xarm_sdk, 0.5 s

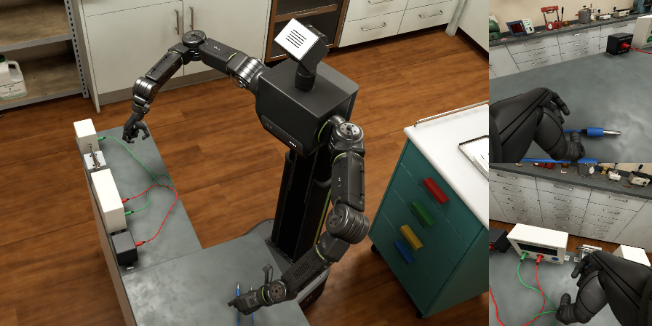R 437 -402 203, -1 52 -85, 77 -54 -34, 18, tips 14 18 90, 14 61 91, 6 37 62, -8 34 55, -18 33 50. L 529 244 40, -21 -47 -86, -96 28 9, 18, tips 13 -18 90, 14 -61 92, 5 -37 62, -8 -34 56, -18 -33 50. Base. Camera 1203 797 1670, -50 -44 -74, -72 69 7
right.set_servo_cartesian([437.5, -401.5, 202.6, -158.5, -23.5, 46.1])
right.set_gripper_position(188)
right.move_thumb(13.7, 18.3, 90.3)
right.move_index(13.8, 60.8, 91.3)
right.move_middle(5.6, 36.7, 62.1)
right.move_ring(-8.2, 34.2, 55.1)
right.move_little(-18.0, 32.7, 50.0)
left.set_servo_cartesian([529.2, 243.9, 40.0, 174.3, -30.3, -103.3])
left.set_gripper_position(189)
left.move_thumb(13.5, -18.1, 90.2)
left.move_index(13.8, -60.6, 91.7)
left.move_middle(5.1, -36.6, 62.4)
left.move_ring(-8.4, -33.8, 55.7)
left.move_little(-17.9, -32.7, 50.4)
base.move(0.0, 0.0, 0.0)

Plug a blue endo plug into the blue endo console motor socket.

right.set_servo_cartesian([437.4, -401.5, 202.6, -158.5, -23.5, 46.1])
right.set_gripper_position(190)
right.move_thumb(13.6, 17.9, 90.4)
right.move_index(13.2, 60.9, 91.4)
right.move_middle(5.7, 37.1, 61.5)
right.move_ring(-8.2, 34.3, 55.2)
right.move_little(-17.8, 32.7, 50.0)
left.set_servo_cartesian([511.1, 218.6, 4.3, 174.1, -29.8, -103.7])
left.set_gripper_position(94)
left.move_thumb(14.5, -23.1, 90.2)
left.move_index(14.8, -52.3, 91.8)
left.move_middle(5.1, -36.7, 61.8)
left.move_ring(-8.8, -33.4, 55.3)
left.move_little(-17.6, -32.4, 50.7)
base.move(0.2, 0.0, 0.0)
